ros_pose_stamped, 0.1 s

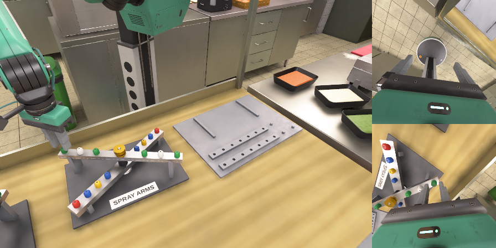R 312 -738 119, 0 0 -100, -96 -30 0, 26. L 370 26 353, 1 0 -100, 0 -100 0, 110. Base. Camera 823 -899 549, -42 64 -65, 83 56 1
right_pose: {position: {x: 0.3122, y: -0.7379, z: 0.1194}, orientation: {x: -0.805, y: 0.593, z: 0.000, w: 0.002}}
right_gripper: {position: 0.0263}
left_pose: {position: {x: 0.3703, y: 0.0264, z: 0.3530}, orientation: {x: 1.000, y: 0.000, z: 0.003, w: 0.002}}
left_gripper: {position: 0.1100}
base: {forward: 0.0000, left: 0.0000, turn_left: 0.000}

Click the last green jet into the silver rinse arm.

right_pose: {position: {x: 0.3123, y: -0.7381, z: 0.1192}, orientation: {x: -0.805, y: 0.593, z: -0.001, w: 0.002}}
right_gripper: {position: 0.0003}
base: {forward: 0.0001, left: -0.0002, turn_left: 0.000}
